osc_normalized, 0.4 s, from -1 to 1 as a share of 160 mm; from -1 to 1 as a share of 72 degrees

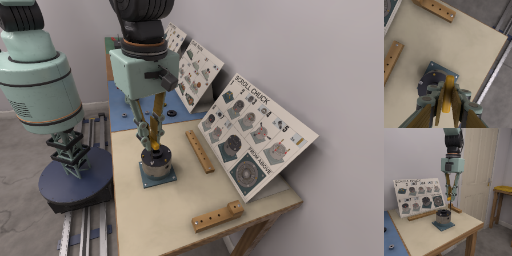R -288 -736 1057, 0 0 -100, -83 56 0, 14. Base. Camera -640 -920 1419, 77 15 -62, 27 -96 9

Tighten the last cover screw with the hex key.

[-0.001, -0.001, -0.023, 0.000, 0.000, -0.292, 0.88, 0.000, 0.000, 0.000]
